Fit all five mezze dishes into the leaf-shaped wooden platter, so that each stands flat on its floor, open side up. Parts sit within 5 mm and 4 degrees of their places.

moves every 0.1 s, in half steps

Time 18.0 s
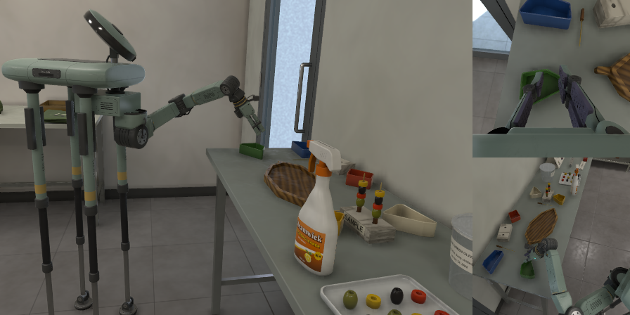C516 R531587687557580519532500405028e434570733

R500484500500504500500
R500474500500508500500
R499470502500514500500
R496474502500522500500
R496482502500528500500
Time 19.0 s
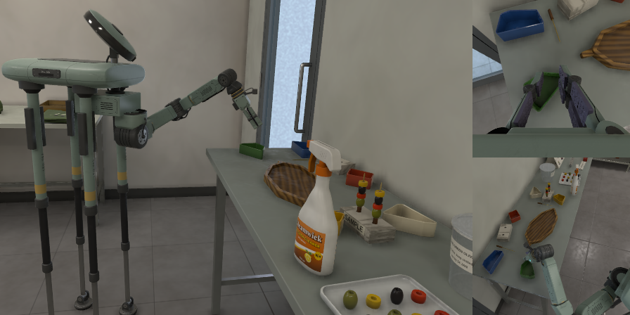C516 R529580688559580492486500401028e429577737

R490512501500536500500
R490516501500536500500
R490518501500536500500
R488520500498536499500
R486524501500536500500
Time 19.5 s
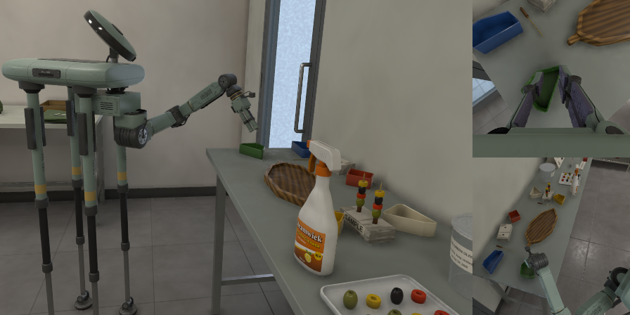C516 R526584688554580472454500411028e427587739

R486530501500534500500
R486534501500532500500
R486538501500530500500
R486540501500526500500
R488540500500518500500
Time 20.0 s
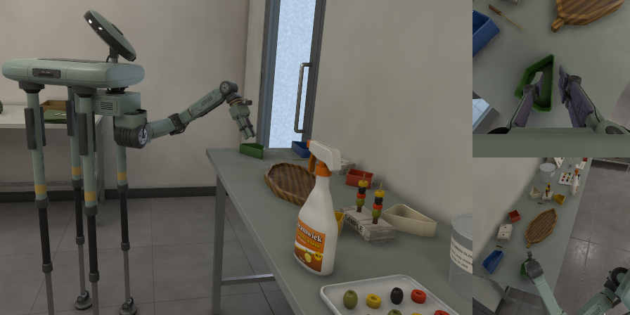C516 R522594689545580459432500427028e426597740

R493534501500510500500
R497526501500506500500
hold
R500504500
hold
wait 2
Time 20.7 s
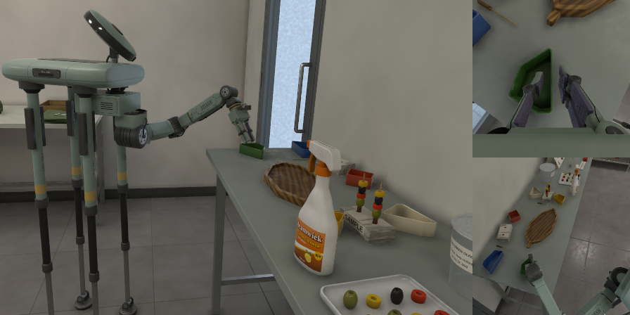C516 R522599689543580457429500429028e425601740

R500510500
R500520500
R500534500501500503500
R498542499
R498540499500500500500
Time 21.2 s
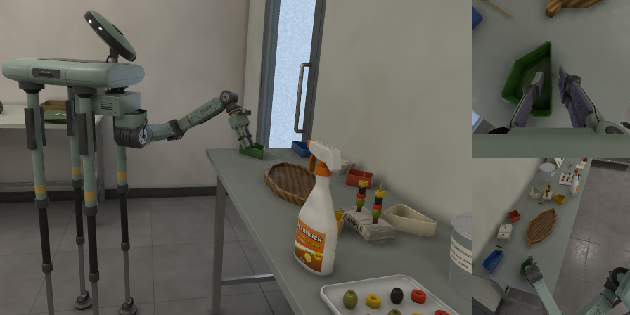C516 R521605689542580458429500429028e424605740

R500530500
R500518500
R500512500
hold
hold
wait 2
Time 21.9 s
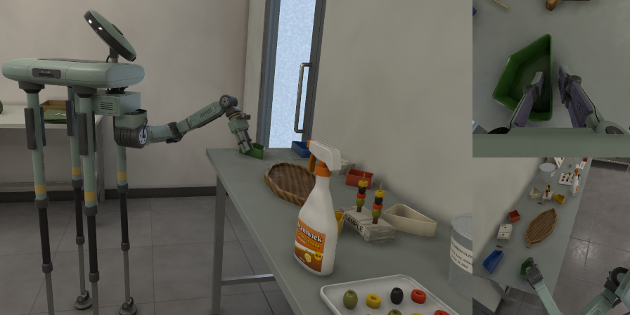C516 R521610689543580457429500429028e423608740

hold
R500500500500500500472
hold
hold
hold
hold
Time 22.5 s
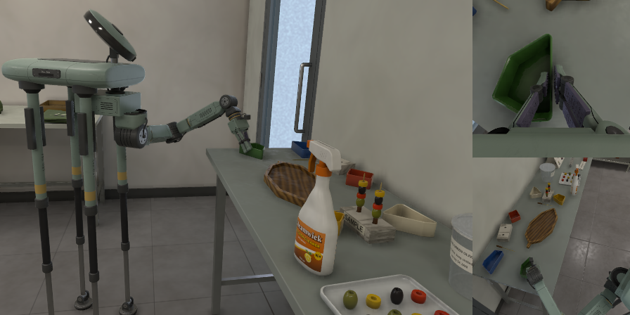C516 R521610689543580457429500429006e423608740

hold
hold
hold
R500492500
R500478500
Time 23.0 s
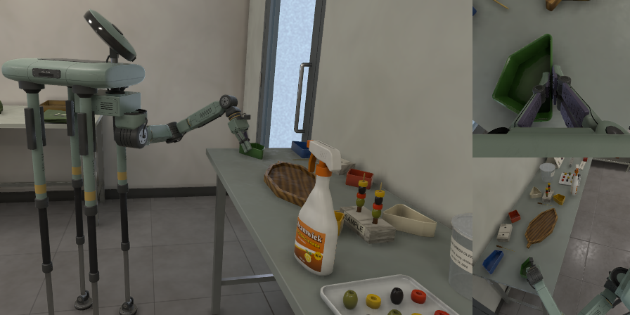C516 R521609689542580457429500429003e423608740

R500458500
R500442500
R504436493500496500500
R512440479500492500500
R524450458501484498500
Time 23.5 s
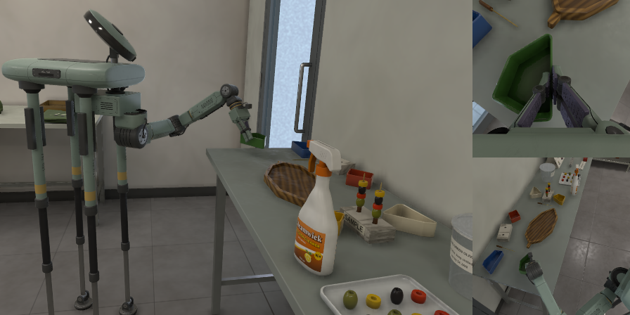C516 R522596687543580459431499427003e427598740

R537456436501476498500e546456480
R545466417501472498500
R550476409501472498500
R551486407498474499500
R553490403498476499500
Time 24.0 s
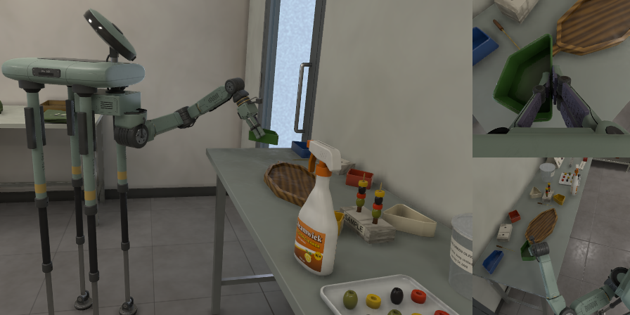C516 R534587665552580470450500413003e442585731

R552494405501478498500
R550496404501480498500
R551500402501482498500
R551504402501486498500
R547508409501490498500
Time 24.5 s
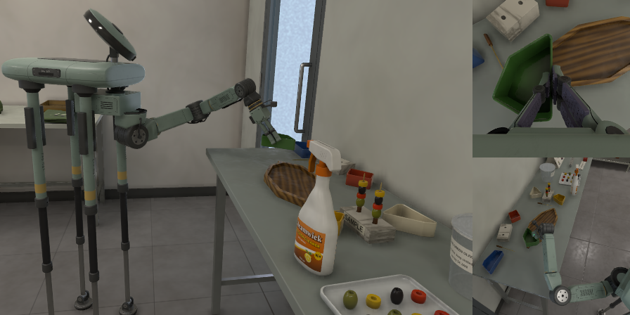C516 R548587639556580481466501406003e459574714

R544508415499492497500
R539510423498494499500
R532512435
R522514457
R515514474501500498500
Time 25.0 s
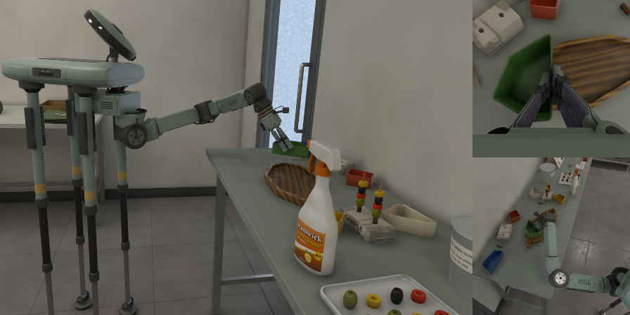C516 R557590621557580483470500404003e469571698

R509512484
hold
hold
hold
hold
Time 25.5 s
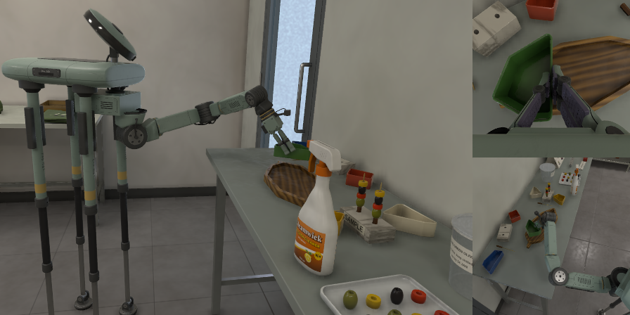C516 R559591619558580483471501404003e470572696

hold
R500510496
R499520493
R499528495
R500530500
R500536500
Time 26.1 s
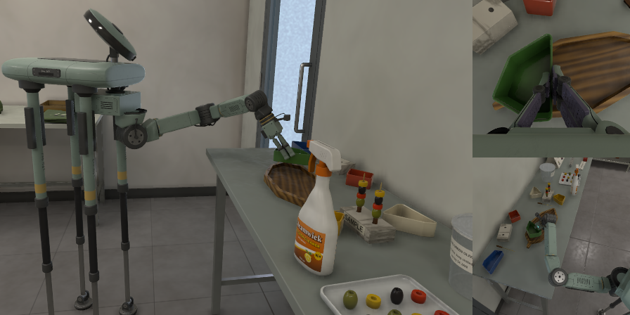C516 R559597618558580483471501404003e471574697

R500540500
R500534500
R499524502
R498518503
R499518506
